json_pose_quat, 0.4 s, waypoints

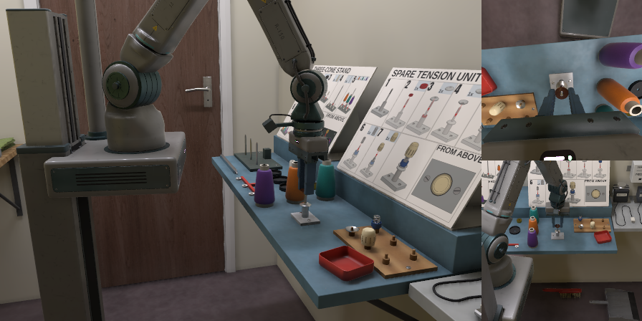R 463 -182 80, 0 0 -100, -17 99 1, 26. Base. Camera 255 -1034 365, 7 97 -25, 100 -7 -1
{"arm": {"position": [0.463, -0.182, 0.080], "rotation": [0.002, 0.086, -0.996, -0.002], "gripper": 0.026}, "base": [0.000, 0.000, 0.000]}

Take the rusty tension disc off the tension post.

{"arm": {"position": [0.468, -0.211, 0.105], "rotation": [0.004, 0.087, -0.996, -0.003], "gripper": 0.000}}
